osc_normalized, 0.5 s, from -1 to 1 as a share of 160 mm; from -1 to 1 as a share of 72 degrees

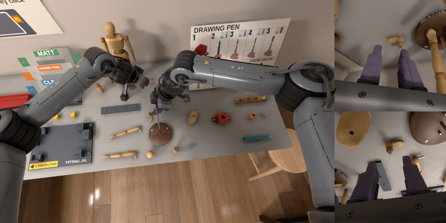R 493 18 875, 0 38 -93, -100 -1 0, 41. L 628 61 879, 35 -27 -90, 61 79 0, 28. Base. Camera 215 -6 1528, 36 -4 -93, -11 -99 0

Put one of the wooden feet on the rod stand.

[0.000, 0.000, 0.000, 0.000, 0.000, 0.000, 0.14, 0.155, -0.001, -0.007, -0.013, -0.031, 0.171, 0.40, 0.000, 0.000, 0.000]
